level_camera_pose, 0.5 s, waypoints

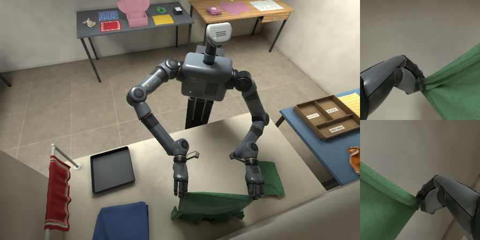R 45 864 210, -2 66 -75, -2 -75 -66, 0, tips 15 45 121, 24 57 125, 6 58 125, -13 51 121. L 361 861 201, -3 66 -75, 2 75 66, 0, tips 17 -45 121, 25 -59 125, 6 -57 124, -13 -52 121. Base. Camera 1252, 3 81 59, 100 -4 0
R511716302498566425498425434000t500500500i500500500m500500500r500500500 L590715300497566425502575566000t500500500i500500500m500500500r500500500 B500500500

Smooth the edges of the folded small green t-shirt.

R511729316498568427498427432000t506531482i498478489m500487494r500501500 L590728313497568426502574568000t506470482i498524489m500511495
